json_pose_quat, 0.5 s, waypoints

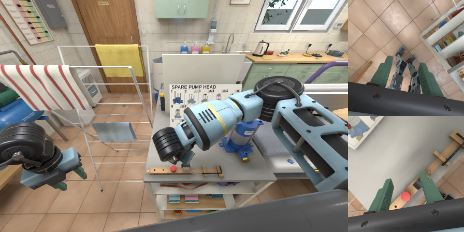R 378 -88 119, 37 -30 -88, -68 -73 -3, 50. L 319 298 142, 1 -1 -100, 48 -88 1, 48. Base. Head -8 40. Camera 104 -12 567, 76 -11 -64, -15 -99 0
{"right": {"position": [0.378, -0.088, 0.119], "rotation": [0.074, 0.901, -0.357, 0.233], "gripper": 0.050}, "left": {"position": [0.319, 0.298, 0.142], "rotation": [0.004, 0.969, 0.247, 0.002], "gripper": 0.048}, "base": [0.000, 0.000, 0.000], "head": [-0.148, 0.699]}

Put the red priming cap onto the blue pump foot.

{"right": {"position": [0.362, -0.044, 0.085], "rotation": [0.088, 0.910, -0.323, 0.246]}, "left": {"position": [0.319, 0.297, 0.140], "rotation": [0.005, 0.969, 0.247, 0.002]}}
